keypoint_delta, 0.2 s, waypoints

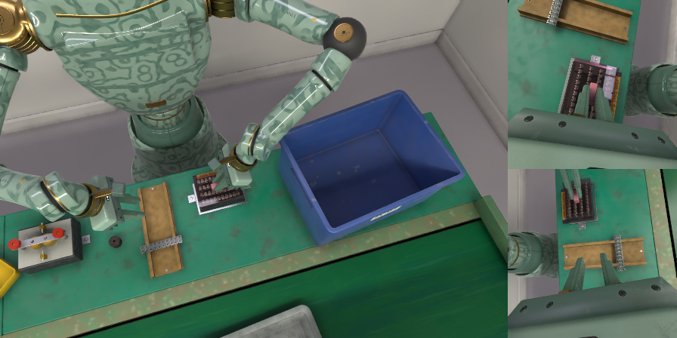R -267 798 276, 46 87 20, 39 0 -92, 29. L -83 882 375, -50 85 -15, -28 0 96, 12. Base. Camera 930, 1 90 43, 100 -2 0

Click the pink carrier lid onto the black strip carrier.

R500500500 L498495499504503498501503508 B500500500
